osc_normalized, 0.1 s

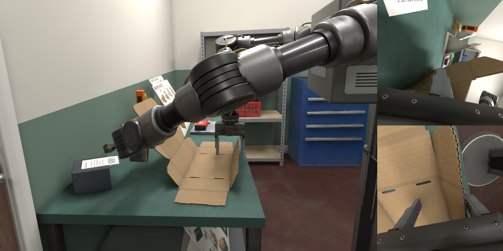R 419 -61 27, 0 4 -100, -100 -3 -1, 85. L 675 148 122, 16 -93 -33, 0 -33 94, 0. Base. Camera 329 951 396, 24 -94 -24, -97 -23 -4

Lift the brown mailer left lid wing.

[0.011, -0.141, 0.013, 0.028, 0.003, -0.002, -0.54, 0.000, 0.000, 0.000, 0.000, 0.000, 0.000, 1.00, 0.000, 0.000, 0.000]
